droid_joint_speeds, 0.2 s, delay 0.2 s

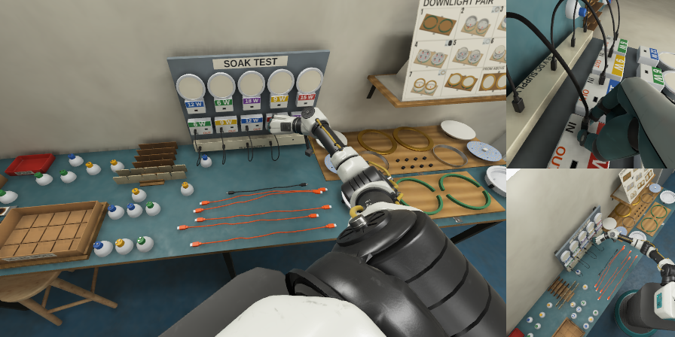R joints 19 48 67 97 -42 -129, 581 -541 154, 81 -34 -47, 40 92 2, 0, tips 17 39 124, 16 62 128, 7 45 63, -10 43 56, -22 42 51. Torso joints 438. Base. Head -36 50. Camera 52 -50 717, 52 -38 -76, -59 -81 0

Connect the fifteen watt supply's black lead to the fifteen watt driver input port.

[-0.21, 0.00, 0.38, -0.50, 0.18, 0.69, 0.82, -0.007, -0.023, 0.001, 0.000, -0.012, -0.003, 0.000, -0.005, 0.017, 0.000, -0.001, 0.012, 0.000, -0.005, 0.015, 0.000, 0.000, 0.000, 0.00, 0.00, 0.00]
